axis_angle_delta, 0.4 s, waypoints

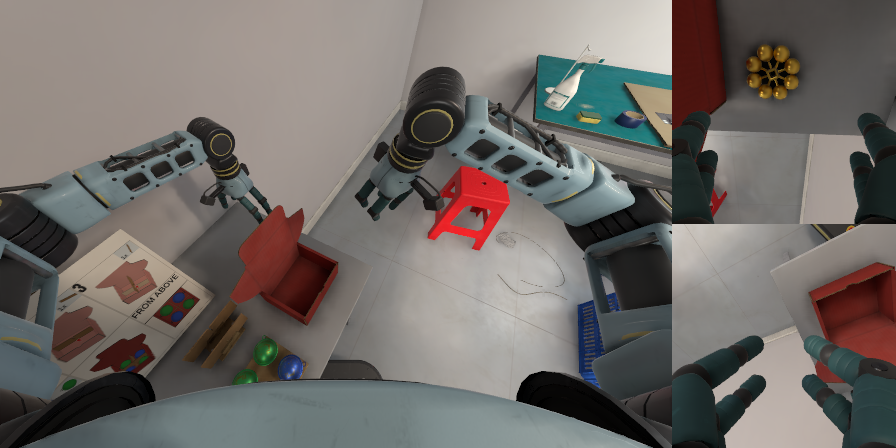R 433 -91 345, 17 12 -98, -60 80 0, 31, tips 19 -23 131, 19 23 131, -19 23 131, -19 -24 131. L 530 251 211, 0 0 -100, 45 89 0, 112, tips 18 66 131, 19 -66 131, -19 -66 131, -19 66 131. Base. Head 0 54. Camera 127 0 700, 58 0 -81, 0 -100 0

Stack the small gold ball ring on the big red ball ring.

right position: 0.0 0.1 0.0; gripper: 3.1; index: 0.0 0.1 0.0; middle: 0.0 -0.1 0.0; ring: 0.0 0.0 0.0
left position: -1.6 5.4 -9.6; rotation: -0.01 -0.02 1.00 12.4; thumb: 0.0 -0.1 0.0; middle: 0.0 0.0 0.0; ring: 0.0 0.0 0.0
base: 0.0 0.0 0.0
